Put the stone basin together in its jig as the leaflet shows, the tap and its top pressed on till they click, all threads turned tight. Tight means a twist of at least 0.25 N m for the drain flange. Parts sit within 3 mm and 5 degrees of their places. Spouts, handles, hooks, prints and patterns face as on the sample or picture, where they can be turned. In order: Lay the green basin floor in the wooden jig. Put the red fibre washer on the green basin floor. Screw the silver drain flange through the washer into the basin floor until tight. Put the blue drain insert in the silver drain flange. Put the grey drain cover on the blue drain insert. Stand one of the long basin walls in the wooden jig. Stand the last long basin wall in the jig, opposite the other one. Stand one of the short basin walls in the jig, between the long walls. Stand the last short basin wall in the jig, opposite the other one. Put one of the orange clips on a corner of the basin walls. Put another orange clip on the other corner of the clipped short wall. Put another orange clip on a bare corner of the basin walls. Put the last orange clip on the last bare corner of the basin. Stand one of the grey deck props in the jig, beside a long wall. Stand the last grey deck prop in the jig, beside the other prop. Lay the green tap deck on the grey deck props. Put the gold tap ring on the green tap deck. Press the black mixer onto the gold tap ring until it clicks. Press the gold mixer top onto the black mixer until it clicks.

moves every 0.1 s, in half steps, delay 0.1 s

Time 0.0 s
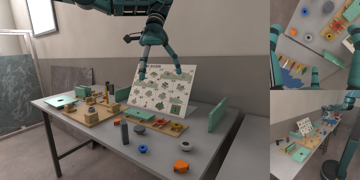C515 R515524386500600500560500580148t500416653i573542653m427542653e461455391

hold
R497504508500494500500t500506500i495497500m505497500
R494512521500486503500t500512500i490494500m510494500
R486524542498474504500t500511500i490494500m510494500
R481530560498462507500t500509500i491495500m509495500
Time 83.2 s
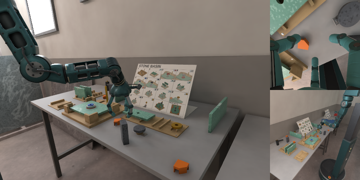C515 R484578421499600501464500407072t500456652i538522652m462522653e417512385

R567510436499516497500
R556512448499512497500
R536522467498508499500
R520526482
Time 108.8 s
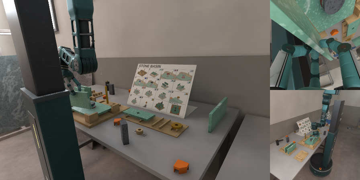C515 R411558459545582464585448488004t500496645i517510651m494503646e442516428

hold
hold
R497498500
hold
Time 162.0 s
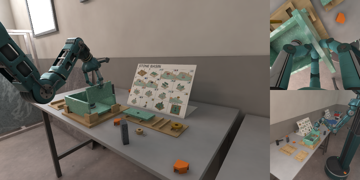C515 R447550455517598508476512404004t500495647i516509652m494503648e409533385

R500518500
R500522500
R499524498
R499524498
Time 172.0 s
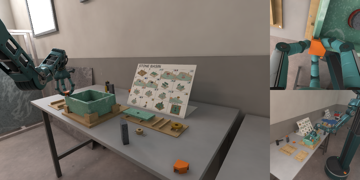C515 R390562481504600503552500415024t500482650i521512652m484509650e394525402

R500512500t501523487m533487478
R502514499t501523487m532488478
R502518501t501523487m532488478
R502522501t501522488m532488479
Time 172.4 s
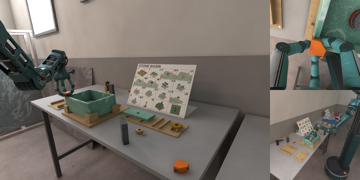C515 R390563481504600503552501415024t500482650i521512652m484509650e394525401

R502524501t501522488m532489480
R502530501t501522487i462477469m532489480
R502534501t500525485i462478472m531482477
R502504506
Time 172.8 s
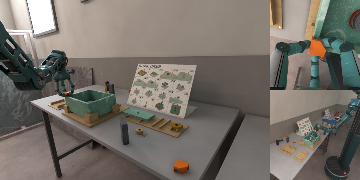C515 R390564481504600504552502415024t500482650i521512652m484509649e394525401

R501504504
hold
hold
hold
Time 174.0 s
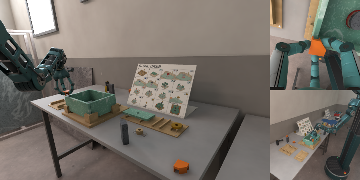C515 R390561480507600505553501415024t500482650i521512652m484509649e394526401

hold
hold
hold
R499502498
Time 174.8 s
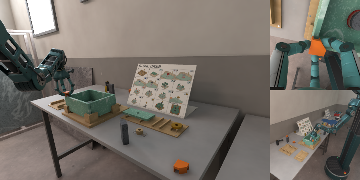C515 R390563481506600503553499415024t500482650i521512652m484509649e394525401

R500510500
R500514500
R502518499
R502520499
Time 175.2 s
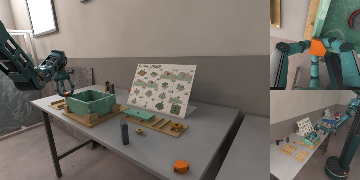C515 R390564481506600503553499415024t500482650i521512652m484509649e394525401

R502522499
R502524499
R501524498
R501524498
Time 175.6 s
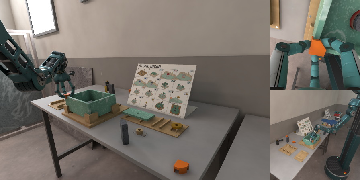C515 R390567481506600503553500415024t500482650i521512652m484509649e394526401

R501522498
R501526498
R501530498498500499500
R501530498
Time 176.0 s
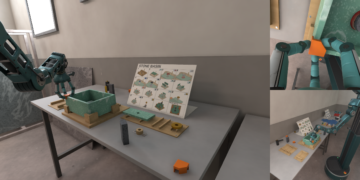C515 R390567481506600504553500415024t500482650i521512652m484509649e394526400

R502504506498500501500
hold
hold
R501504502
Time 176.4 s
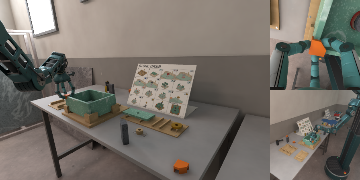C515 R390567481506600503553499415024t500482650i521512652m484509649e394526401

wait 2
Rt500515492i475485486m520488488
Rt500503499i495497499m504498499
Rt500499500i501500500m499500500
R501504504t500499500
Rt500498500i501501500m499501500
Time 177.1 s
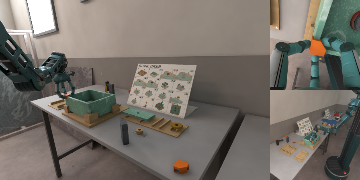C515 R390567481506600503553500415028t500481650i523513653m482510650e394526401

Rt500498500i501501500m499501500
Rt500494501i504502500m496503501
Rt500493501i503502499m494504501
Rt500493502m492504502
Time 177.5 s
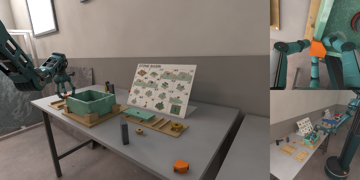C515 R390567482506600503553500415035t500477651i525515653m479512651e394526401

Rt500495501m496502501
Rt500497501
hold
R499496498t500497500i501501500m498501500
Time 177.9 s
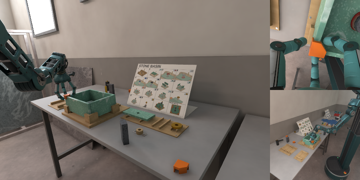C515 R390567482506600503553500415044t500470652i527515652m474515652e394526401

R499480498
R503464497t500498500
R518460483500506500500
R538464463501512502500
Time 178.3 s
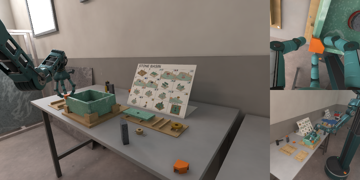C515 R391561480506600503552500415048t500468652i528516652m472516652e394525401

R562478440501518502500
R581490424501522502500
R593498413501526502500
R593500409501528502500
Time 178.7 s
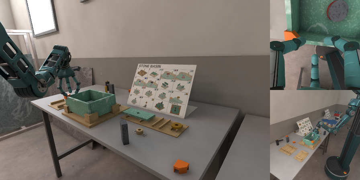C515 R407558465505600504538502408048t500468652i528516652m472516652e400532390

R595502408499528502500
R595504408498528501500
R597504408498530501500
R595506408499530502500
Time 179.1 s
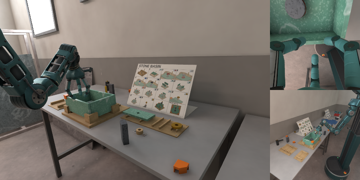C515 R427559446504600503518502402048t500468652i528516652m472516652e404537376

R597506408499530502500
R597508408500530500500
R595508408500530500500
R595510408498532501500
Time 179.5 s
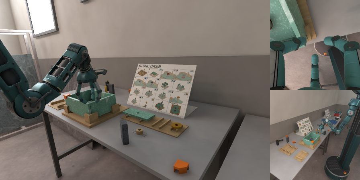C515 R444560429503600503499503400048t500468652i528516652m472516652e407539369

R596510410498532501500
R596514410498532501500
R595514408498530501500
R597516408500530500500
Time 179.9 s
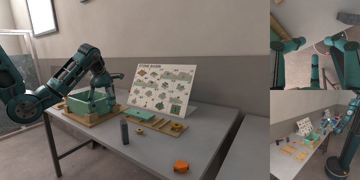C515 R464562410502600502476503403048t500468652i528516652m472516652e411540362

R598518409500530500500
R596520410498530501500
R594522411498530501500
R594524411498530501500
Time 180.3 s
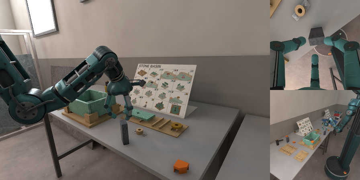C515 R487567388501600502453502412048t500468652i528516652m472516652e420537357

R594526411498528501500
R594530411498528499500
R594532411498526499500
R593534413498526501500
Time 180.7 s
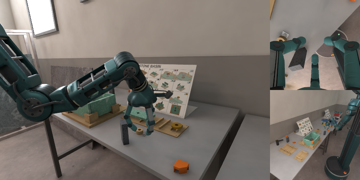C515 R507573369500600501436501423048t500468652i528516652m472516652e432533351

R588534418500524500500
R581534424499522498500
R568532436498518499500
R555530450498514499500
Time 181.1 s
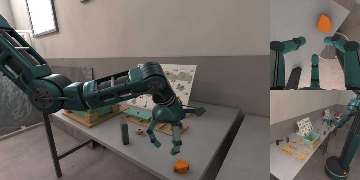C515 R523580352499600501425500434048t500468652i528516652m472516652e445525345

R535530470499510498500
R519530485
R507520494499502498500
hold
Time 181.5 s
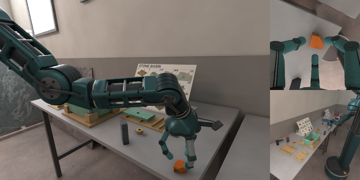C515 R528586348499600501421500438048t500468652i528516652m472516652e450520343

hold
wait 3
R501500502
hold
R501500502
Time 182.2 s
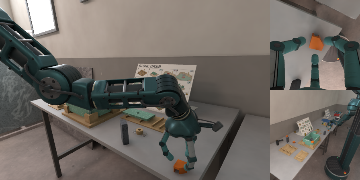C515 R528586348500600501421500438048t500468652i528516652m472516652e449520344

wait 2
R495510497500502500500
R491520496498504501500
R493528496
R498526499
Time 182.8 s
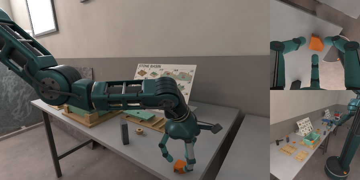C515 R527589348500600500420500439048t500468652i528516652m472516652e449521344

R500516500
hold
hold
hold
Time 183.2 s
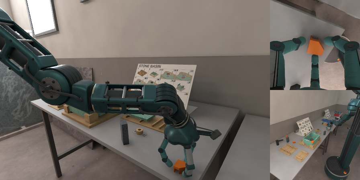C515 R527592348500600500420500439048t500468652i528516652m472516652e449521344

Rt500505500i496497500m504498500
Rt500511500i491495500m509495500
Rt500511500i490494500m509495500
Rt500511500i490494500m509495500
Rt500505500i496497500
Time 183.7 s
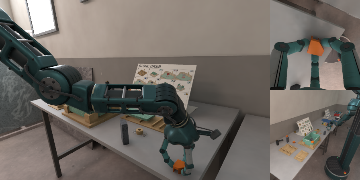C515 R527592348500600500420500439031t500478653i521512653m479512652e449521344

Rt500506497i492495496m507496497
Rt500517491i477487486m522488487
Rt500522487i472484480m527484481
Ri473484482m526485483
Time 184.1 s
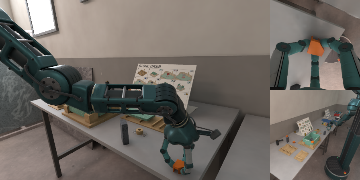C515 R527592348500600500420500439026t500480652i519511652m481511652e449521344

Rt500520489
hold
hold
R500482500
R499466502500496500500
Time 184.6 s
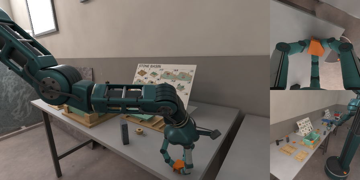C515 R527592348500600500420500439026t500480651i519511652m481511651e449521344

R496464509500480500500
R490472517500462500500
R488476526502448499500
R486478531502438499500
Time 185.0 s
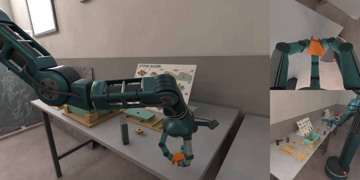C515 R526585350500600500433500426026t500480651i519511652m481511651e449521344

R484482533500434500500
R482484534501432502500t500522488i470483479m528484481
R482486534501432502500t500525485i467481475m531482478
R484488531501432502500t500528483i464479471m534481474
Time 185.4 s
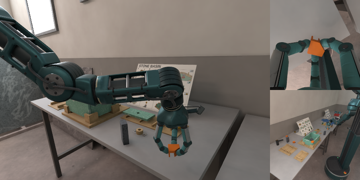C515 R523581357500600500475500403026t500480651i519511652m481511651e453517345

R484492531500434500500m534481474
R484494533500434500500
R484496531501438502500
R486496526501446502500
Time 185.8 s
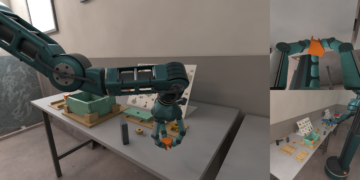C515 R519580364500600500523500403025t500481651i519511652m482511651e459511349

R491498519500462500500
R495498512500476500500
R495498505500486500500
hold
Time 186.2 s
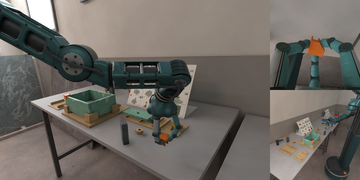C515 R517579367500600500547500412025t500481651i519511652m482511651e461508351

R500500500
hold
hold
hold
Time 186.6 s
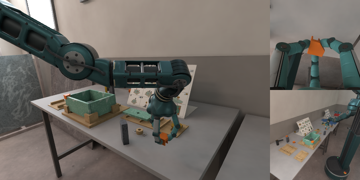C515 R517579367500600500548500412025t500481651i519511652m482511651e461507351

B506500506
B517500517
B530501531
R499502511 B541502543
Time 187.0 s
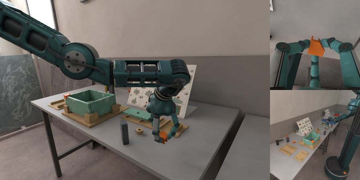C515 R517579371500600501550501413025t500481651i519511652m482511651e461507355

B551502552
R498502509 B559503558
Rm534482475 B564504564
R498498502m534482475 B566504569
